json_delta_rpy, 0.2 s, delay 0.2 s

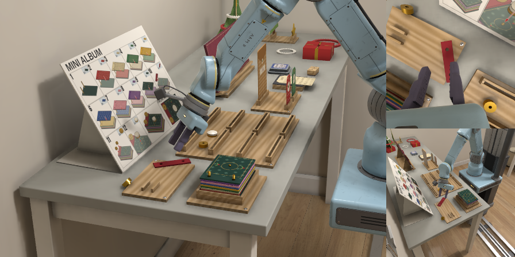R 568 230 58, 44 36 -82, 61 -79 -2, 35. Camera 22 1585 683, 32 -87 -38, -94 -34 -2

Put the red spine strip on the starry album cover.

{}
